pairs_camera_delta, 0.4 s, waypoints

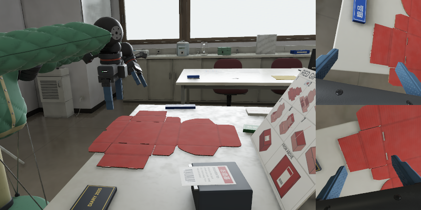R -137 -14 780, 4 94 34, 16 -34 92, 85. L -87 -114 1311, 45 88 -12, -23 -2 -97, 110. Base. Camera 1142, -3 -96 -28

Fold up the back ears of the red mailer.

R: position x=+0 y=+0 z=+0 | L: position x=-11 y=+3 z=-10 rotation rx=-3.8 ry=-0.8 rz=-0.5 | base forward=+0 left=+0 turn_left=+0.0
